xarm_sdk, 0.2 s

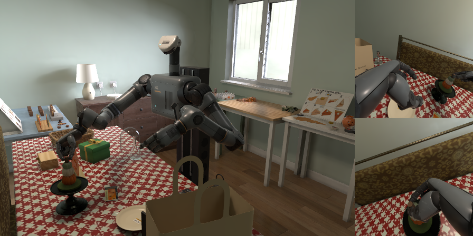R 720 61 236, 28 70 -65, 81 -54 -24, 4, tips 16 32 123, 25 59 125, 6 45 63, -14 42 56. L 489 338 314, 33 -69 -64, -90 -43 0, 30, tips 17 -15 123, 26 -78 125, 6 -44 75, -13 -40 67. Base. Camera 1078 1174 715, -64 -72 -27, -75 67 1
right.set_servo_cartesian([720.3, 61.0, 236.1, -159.9, -45.9, 41.4])
right.set_gripper_position(32)
right.move_thumb(16.1, 32.0, 123.4)
right.move_index(24.6, 59.2, 125.0)
right.move_middle(5.6, 45.0, 63.4)
right.move_ring(-13.5, 42.4, 56.2)
left.set_servo_cartesian([488.7, 337.9, 314.3, -180.0, -50.1, -64.4])
left.set_gripper_position(261)
left.move_thumb(17.0, -14.8, 123.3)
left.move_index(26.4, -77.8, 124.7)
left.move_middle(5.6, -43.9, 74.9)
left.move_ring(-13.1, -40.2, 66.8)
base.move(0.0, 0.0, 0.0)

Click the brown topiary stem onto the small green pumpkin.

right.set_servo_cartesian([720.2, 61.0, 236.3, -159.9, -45.9, 41.4])
right.set_gripper_position(56)
right.move_thumb(16.0, 29.6, 123.4)
right.move_index(24.7, 61.8, 124.9)
right.move_middle(5.6, 44.6, 63.6)
right.move_ring(-13.4, 42.0, 56.5)
left.set_servo_cartesian([488.5, 337.7, 314.4, -180.0, -50.1, -64.4])
left.set_gripper_position(262)
left.move_thumb(17.1, -15.4, 123.3)
left.move_index(26.2, -77.8, 124.8)
left.move_middle(5.6, -43.9, 75.0)
left.move_ring(-13.2, -39.9, 66.9)
base.move(0.1, 0.0, 0.0)
